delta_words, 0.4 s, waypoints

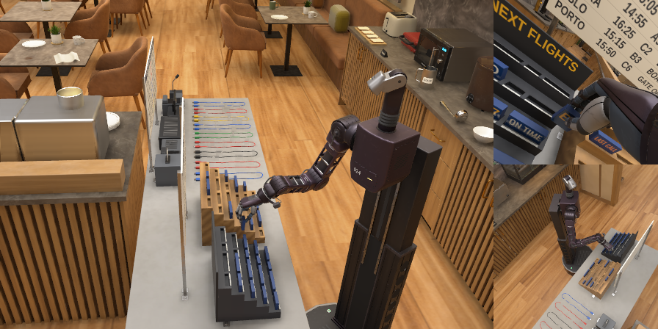R 32 1170 1412, -24 96 -12, -97 -25 -8, 8, tips 12 27 104, 20 48 106, 6 48 106, -8 35 48, -18 35 43. Base. Camera 1379, 2 54 84, 100 -4 0

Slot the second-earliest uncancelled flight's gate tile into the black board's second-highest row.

R left 11 down 2 near 94 tipnear 3 tipright 1 close 8t501509497i499496498m500495498r500500500l500500500 B500500500
